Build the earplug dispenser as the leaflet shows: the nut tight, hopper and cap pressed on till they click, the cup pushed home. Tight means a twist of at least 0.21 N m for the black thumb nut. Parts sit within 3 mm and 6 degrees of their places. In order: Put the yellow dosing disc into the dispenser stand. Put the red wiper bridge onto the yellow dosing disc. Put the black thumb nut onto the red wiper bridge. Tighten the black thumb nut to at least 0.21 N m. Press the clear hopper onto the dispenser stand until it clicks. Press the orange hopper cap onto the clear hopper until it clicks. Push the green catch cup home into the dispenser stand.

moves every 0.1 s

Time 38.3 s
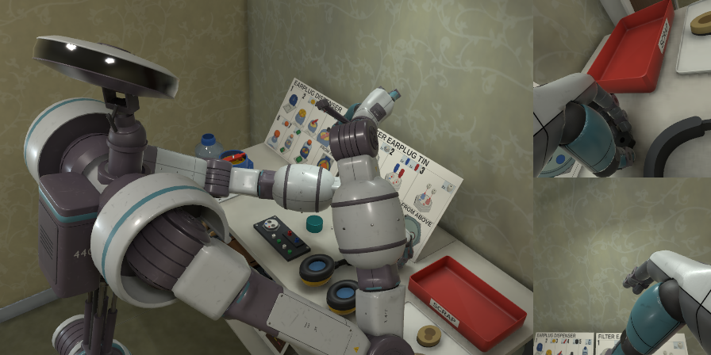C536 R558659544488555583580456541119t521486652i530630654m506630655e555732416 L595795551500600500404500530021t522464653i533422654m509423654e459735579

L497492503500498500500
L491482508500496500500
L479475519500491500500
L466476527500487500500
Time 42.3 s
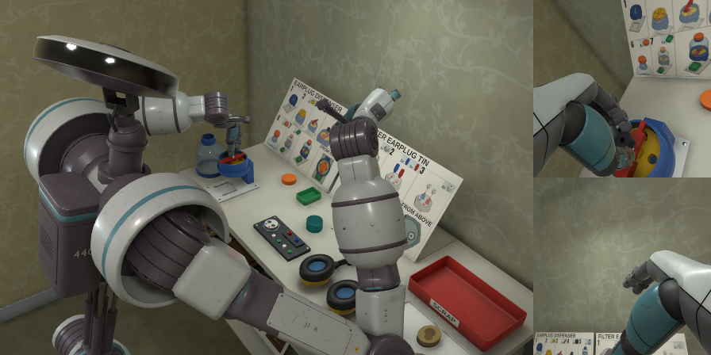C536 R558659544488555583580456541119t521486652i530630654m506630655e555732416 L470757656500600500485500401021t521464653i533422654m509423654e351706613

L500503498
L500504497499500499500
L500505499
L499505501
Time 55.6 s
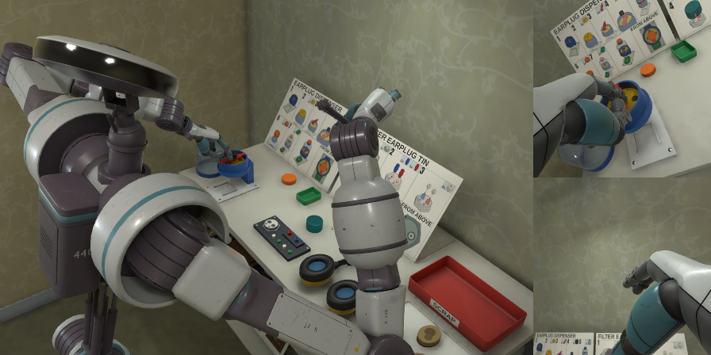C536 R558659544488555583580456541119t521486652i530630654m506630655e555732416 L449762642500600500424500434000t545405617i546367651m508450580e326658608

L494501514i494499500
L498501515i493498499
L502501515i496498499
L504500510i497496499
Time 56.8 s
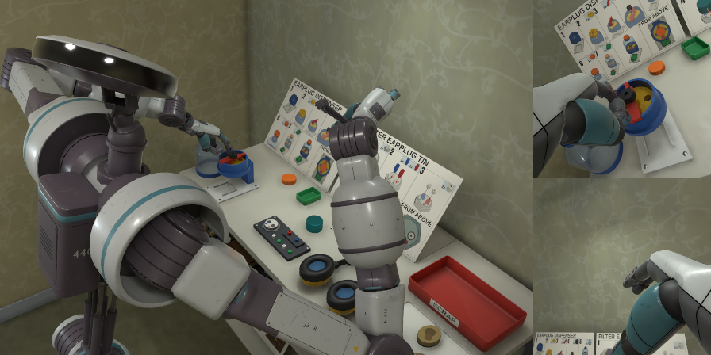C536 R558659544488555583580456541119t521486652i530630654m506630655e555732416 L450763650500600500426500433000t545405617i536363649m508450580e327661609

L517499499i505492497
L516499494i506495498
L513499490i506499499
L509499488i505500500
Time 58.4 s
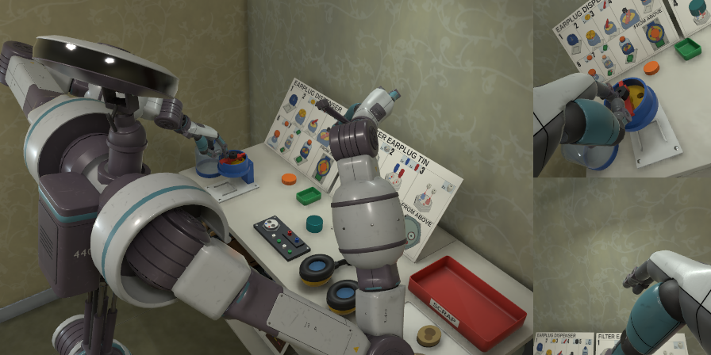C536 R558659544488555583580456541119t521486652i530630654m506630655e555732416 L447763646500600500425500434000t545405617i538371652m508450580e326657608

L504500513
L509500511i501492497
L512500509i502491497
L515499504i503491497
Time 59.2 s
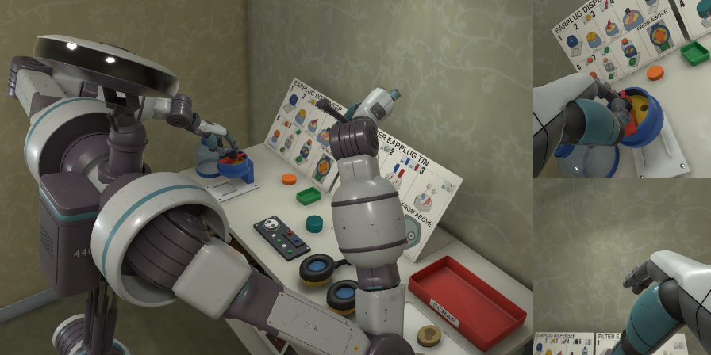C536 R558659544488555583580456541119t521486652i530630654m506630655e555732416 L456763649500600500426500433000t545405617i536358648m508450580e329668610

L505499484i506498499
L500500484i506501500
L496501486i506504501
L492501489i504505502
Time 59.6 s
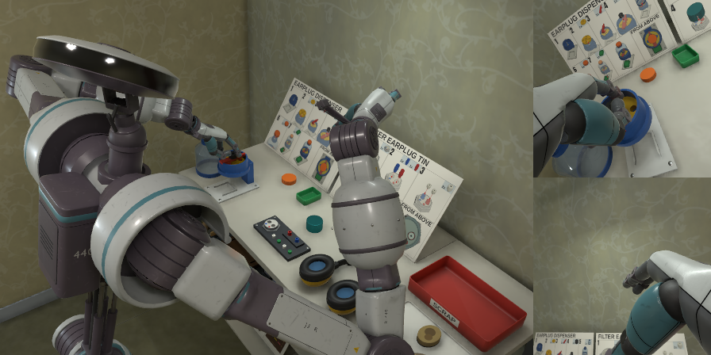C536 R558659544488555583580456541119t521486652i530630654m506630655e555732416 L455763643500600500425500434000t545405617i544358647m508450580e329667610

L490500492i501506502
L488500496i499507502
L487499500i499506502
L487500504i498505501
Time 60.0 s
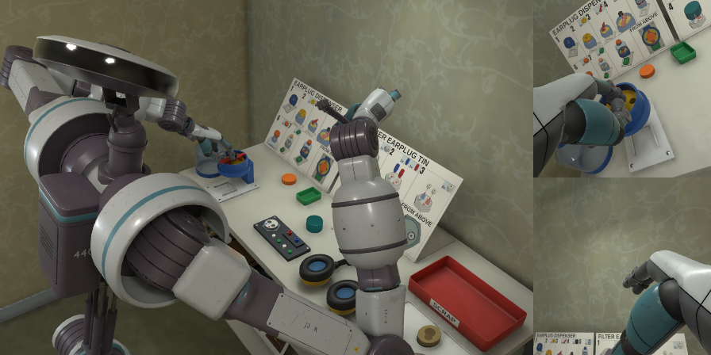C536 R558659544488555583580456541119t521486652i530630654m506630655e555732416 L450762641500600500425500434000t545405617i545366650m508450580e327660609

L489500508i498503501
L492501512i495502501
L496500514i497500500
L500500514i497498500
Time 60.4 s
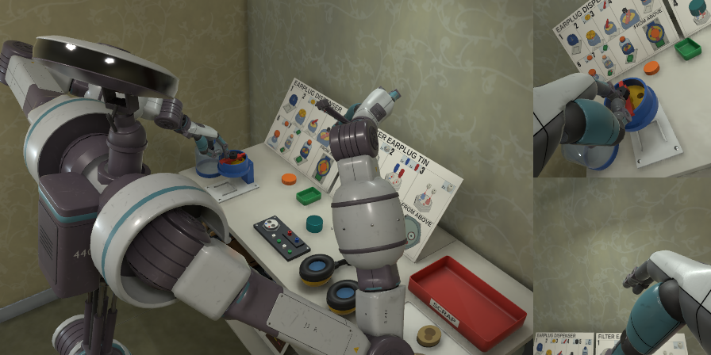C536 R558659544488555583580456541119t521486652i530630654m506630655e555732416 L447763646500600500425500434000t545405617i541372651m508450580e326656608

L504500512i497496499
L504500508i497493498
hold
Li500491497
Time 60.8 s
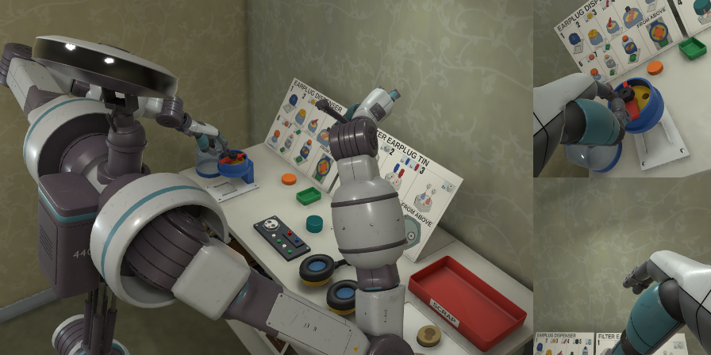C536 R558659544488555583580456541119t521486652i530630654m506630655e555732416 L448763648500600500425500434000t545405617i537371651m508450580e327658608

Li502490497
Li503490497
L505499501i503490497
L509499504i504490496
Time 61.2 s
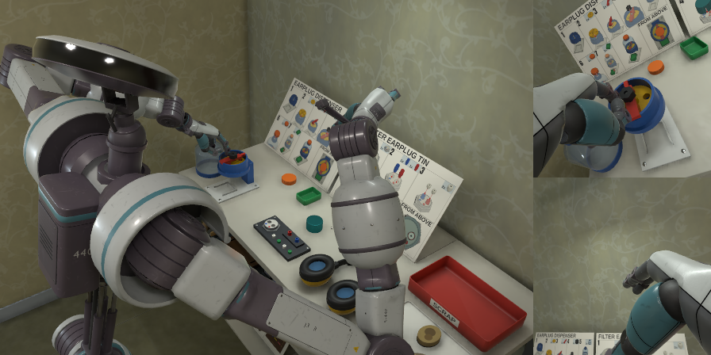C536 R558659544488555583580456541119t521486652i530630654m506630655e555732416 L448763649500600500426500433000t545405617i537365650m508450580e327659608

L513500505i505490496
L516500502i505491496
L516499497500501500500i506493497
L514499493i505498499
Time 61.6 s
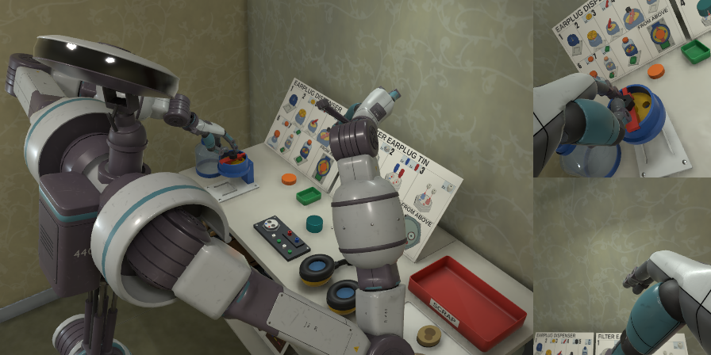C536 R558659544488555583580456541119t521486652i530630654m506630655e555732416 L454763650500600499426499433000t545405617i541355646m508450580e328666610

L510499490i504499499
L507500488i502500500
L502500488i498507503
L499500487i497509504
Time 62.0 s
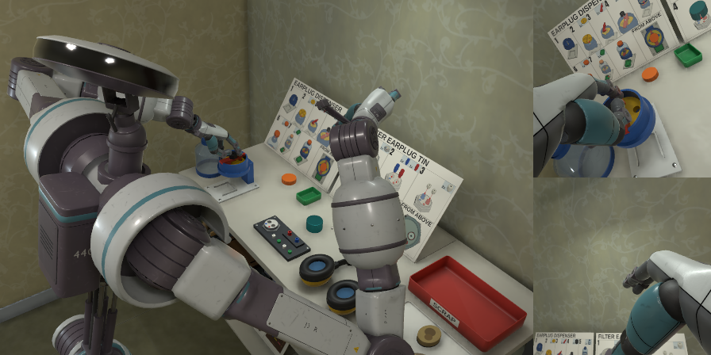C536 R558659544488555583580456541119t521486652i530630654m506630655e555732416 L456763645500600500425500434000t545405617i543357647m508450580e329669610

L495500488i497506503
L492500489i497506503
L490498491i497507503
L490496493i497507503
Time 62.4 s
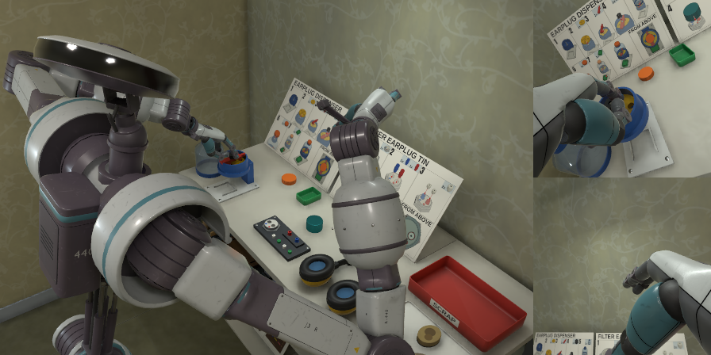C536 R558659544488555583580456541119t521486652i530630654m506630655e555732416 L453762641500600500425500434000t545405617i542362649m508450580e328664609

L490491496i497507502
L492486499i497504501
L493484511i500499500
L494485524i501497499
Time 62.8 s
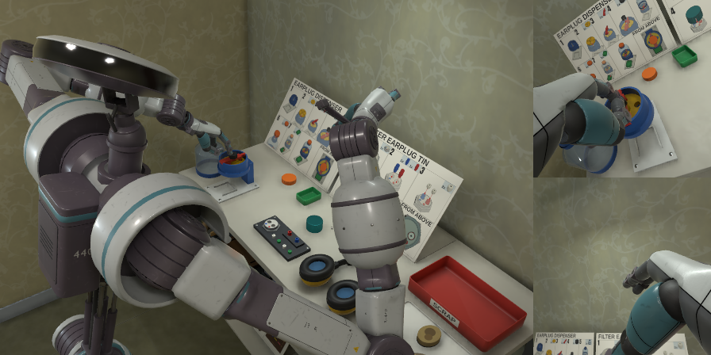C536 R558659544488555583580456541119t521486652i530630654m506630655e555732416 L450757643500600500425500434000t545405617i539365650m508450580e326656608

L495490525
L497495514
hold
hold
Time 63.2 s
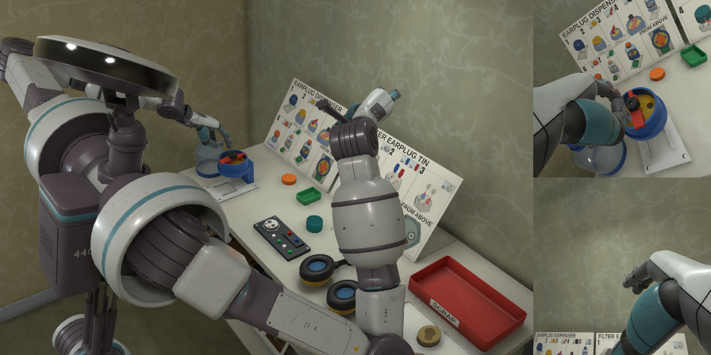C536 R558659544488555583580456541119t521486652i530630654m506630655e555732416 L449755648500600500425500434000t545405617i540364650m508450580e326654608

hold
Lt500500501
Lt499511513i499501501m500502508
Lt494544534i497503503m499495538
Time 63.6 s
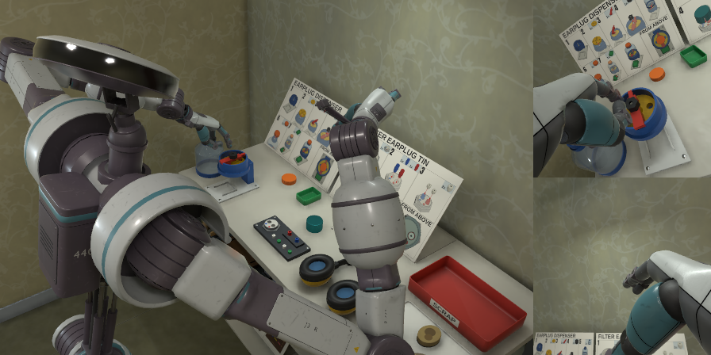C536 R558659544488555583580456541119t521486652i530630654m506630655e555732416 L449755648500600500425500434000t544411625i539364650m508452586e326654608

Lt486578537i495505504m500466564
Lt483590521i495505503m501428561
Lt483564503m502434534
Lt489537494m501459508
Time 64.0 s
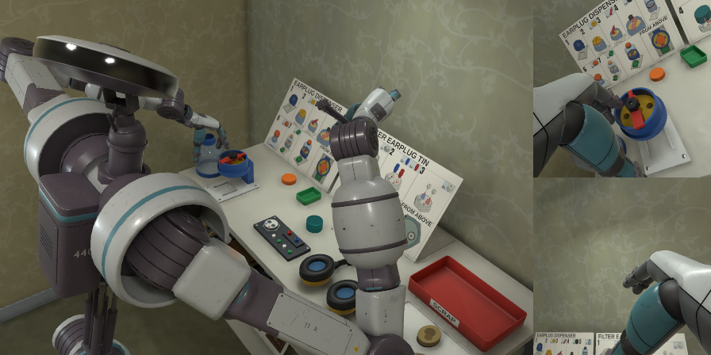C536 R558659544488555583580456541119t521486652i530630654m506630655e555732416 L449755648500600500425500434106t525504655i534369653m509384655e326654608

Lm501479500
hold
L501500500500499500500t499495501i500503501m500505500
L503500501500493500500t500490502i500506501m500511500
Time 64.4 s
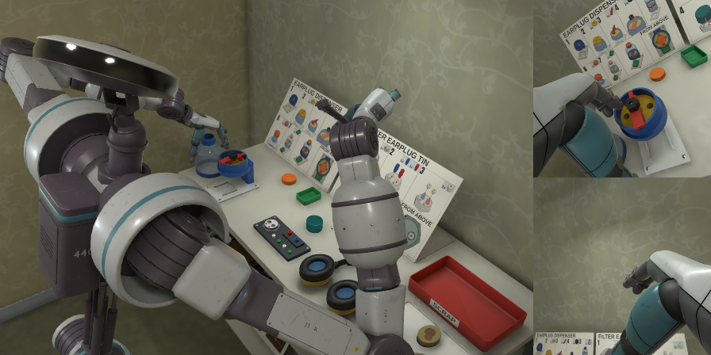C536 R558659544488555583580456541119t521486652i530630654m506630655e555732416 L449755648500600500426500433116t521510652i534371654m509376655e326654608

L506500502500487500500t500487501i500509501m500511500
L509500502500483500500t500488500i500509500m500508500
L510500503500481500500t500489500i500509500m500509500
L510500503501480500500t500490500i500510500m500510500
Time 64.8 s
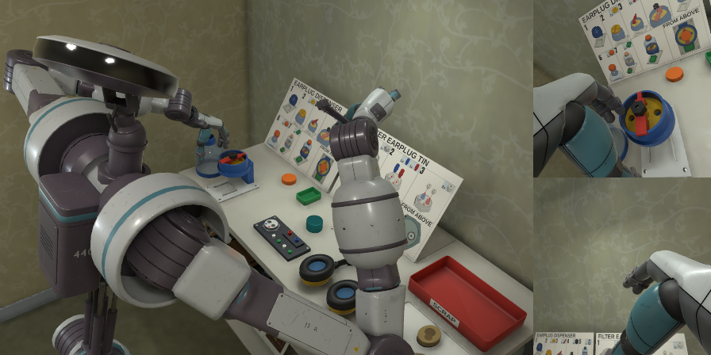C536 R558659544488555583580456541119t521486652i530630654m506630655e555732416 L453755649500600499444499417088t522495653i534384655m509389655e328663609

L509500503501479500500t500490500i500510500m500511500
L509500503500479500500t500489500i500511500m500511500
L510499503500479500500t500490500i500510500m500511500
L510500503501480501500t500490500i500511500m500511500e521541506
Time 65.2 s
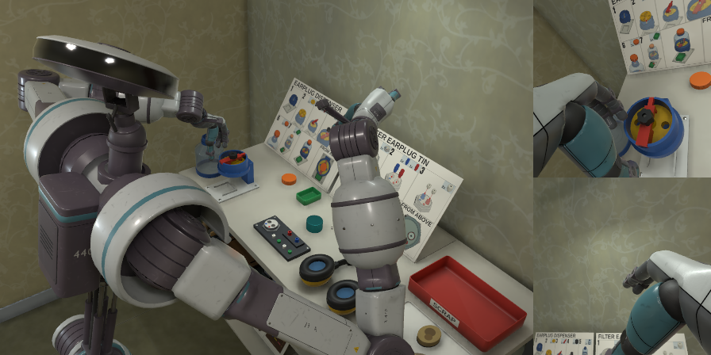C536 R558659544488555583580456541119t521486652i530630654m506630655e555732416 L457754650501600499470499405062t522482653i534398655m509403655e333678611

L510501503501480501500t500491500i500511500m500511500
L510500503500479501500t500492500i500511500m500505500
L510500503500479501500t500492500i500511500m500505500
L510500503500480501500t500498500i500506500m500504500
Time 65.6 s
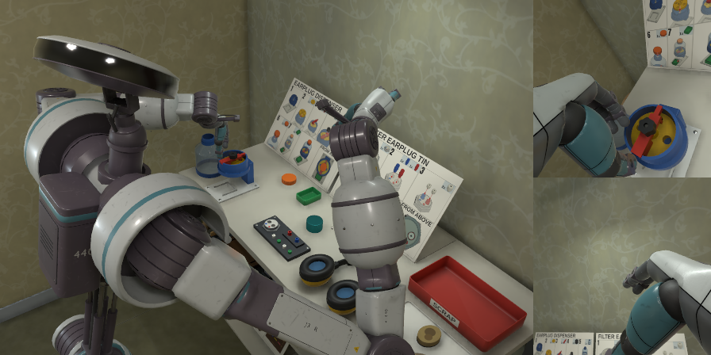C536 R558659544488555583580456541119t521486652i530630654m506630655e555732416 L461754651501600499498499400040t521472653i534412655m509411655e342693613

L510500503500480501500t500497500i500504500m500503500
L509501503500479501500t500498499m500502499
L510501502501479501500t500493499i500505499m500504499
L510501503501479501500t499500500i500501500m500501500
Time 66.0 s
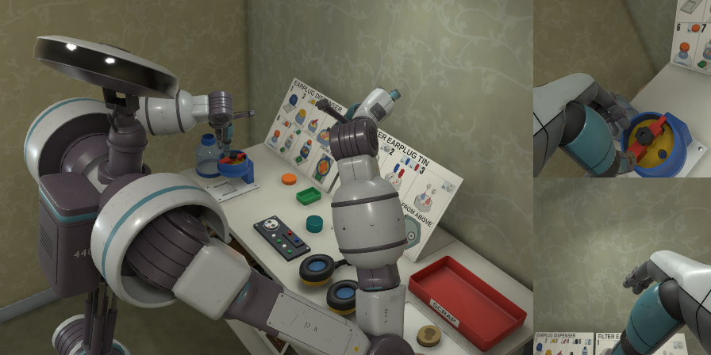C536 R558659544488555583580456541119t521486652i530630654m506630655e555732416 L464754652501600500526499404032t522468653i534416654m509416654e354706614

L510500502500480501500t500501501i500499500m500499501
L510501503500480501500e535520502
L510501502500480501500t500501500e532503508
L509502502500482501500e525480515
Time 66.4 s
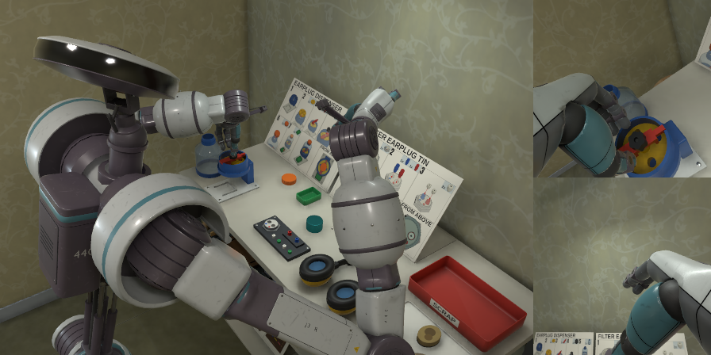C536 R558659544488555583580456541119t521486652i530630654m506630655e555732416 L468755653501600500552499415036t521470653i534414655m509414655e367713615

L508500502500484500500e520464519
L505502502500484500500e518460519
L504504501499482500500e520463517
L504505501499481500500e521467514
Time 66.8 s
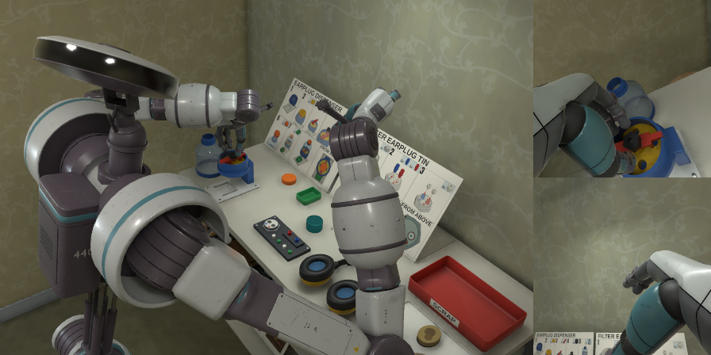C536 R558659544488555583580456541119t521486652i530630654m506630655e555732416 L470756653501600500571500429036t521471653i534414655m509414655e375699622

L503505501499480500500e521471511
L502508501499480500500e521477508
L501509500499480500500e520483506
L501509500499481500500e518488505
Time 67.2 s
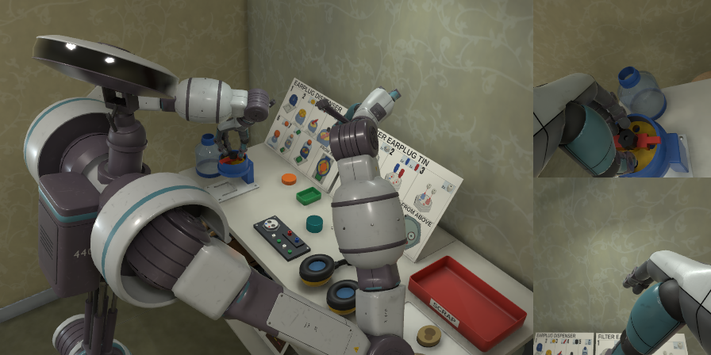C536 R558659544488555583580456541119t521486652i530630654m506630655e555732416 L471759654501600500588499452036t521471653i534414655m509414655e383689626

L500508500499483501500e515492503
L500507500500487501500e512496502
L501502500500493500500e506497501
hold
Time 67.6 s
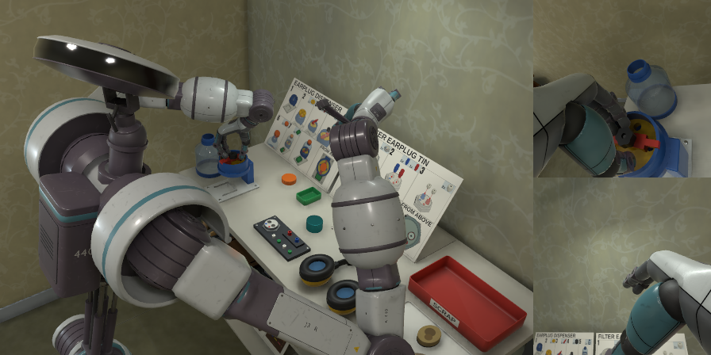C536 R558659544488555583580457541119t521486652i530630654m506630655e555732416 L471761654500600500594500466036t521471653i534413655m509414655e388687626

hold
L500500500500500500500
Lt500499500m500502500
L499500502t500495500m500505500
L498499504m500506500
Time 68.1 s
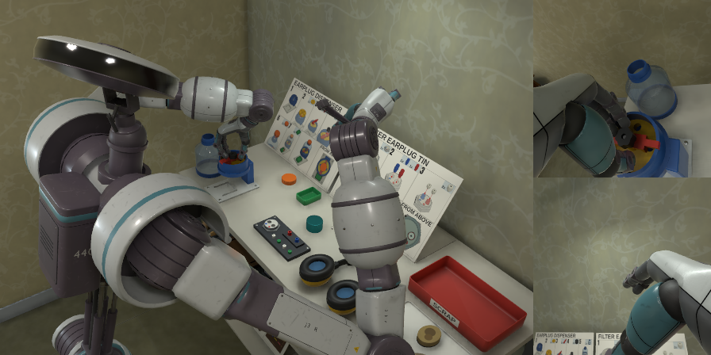C536 R558659544488555583580456541119t521486652i530630654m506630655e555732416 L471761654500600500594500466032t521468653i534414655m509417655e388687627

L498499504t500495500m500506500
L499500502500501500500t500496500m500506500
Lt500496500m500501499
L501500500500501500500t500501500m500502499
